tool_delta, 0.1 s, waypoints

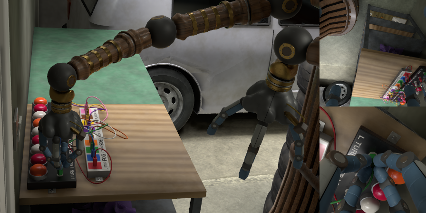R -228 810 1297, 0 100 0, -100 0 6, 9, tips 0 -16 178, 15 0 178, 1 13 178, -13 -1 178. L 287 563 1050, -9 98 19, -35 15 -93, 195, tips 0 110 179, 110 0 179, 0 -110 179, -110 0 179. Base. Camera 885, 4 42 91, 100 -10 0

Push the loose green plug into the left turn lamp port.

R500501499500500500541t500481500i519500501m498523500r470505500 L500501500499500500500 B500500500
